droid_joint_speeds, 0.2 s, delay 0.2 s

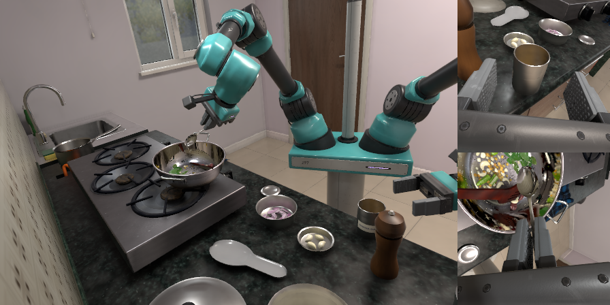R joints -4 32 75 120 -96 35, 613 -345 295, -18 -67 -72, -30 -66 69, 7. L joints 14 41 105 82 64 30, 590 160 105, 34 -93 -12, -94 -34 -1, 82. Camera 1251 40 528, -81 -43 -41, -41 90 -13

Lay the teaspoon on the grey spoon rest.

[-0.19, 0.36, -0.47, -0.03, 0.00, 0.60, 1.00, 0.00, 0.00, 0.00, 0.00, 0.00, 0.00, 0.12]
